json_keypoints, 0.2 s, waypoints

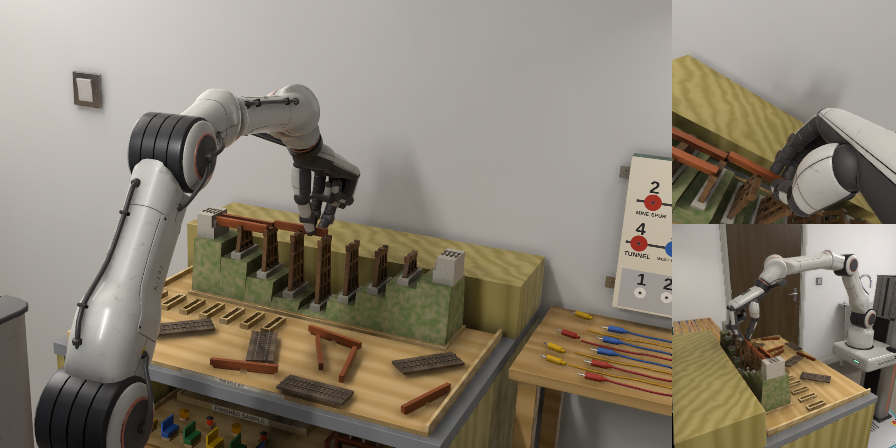R 820 112 1043, 5 5 -100, 100 -6 5, 3, tips 20 53 176, 33 77 177, 9 78 178, -14 61 79, -31 59 72. Base. Camera -714 -717 1597, 85 43 -30, 46 -89 3
{"arm": {"points": [813.0, 106.0, 1163.1, 808.2, 112.9, 1042.9, 830.8, 111.6, 1044.0], "thumb": [20.4, 53.3, 175.6], "index": [32.9, 76.5, 177.4], "middle": [8.9, 77.9, 177.5], "ring": [-14.2, 60.9, 79.2], "little": [-31.0, 59.1, 72.1]}, "base": [0.0, 0.0, 0.000]}

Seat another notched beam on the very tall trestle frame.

{"arm": {"points": [814.3, 105.9, 1158.0, 811.1, 112.6, 1037.8, 831.0, 111.4, 1038.9], "thumb": [22.6, 70.3, 169.7], "index": [32.0, 69.1, 174.5], "middle": [7.9, 67.8, 172.1], "ring": [-14.4, 61.3, 78.6], "little": [-30.3, 58.6, 72.7]}, "base": [0.0, -0.1, 0.000]}
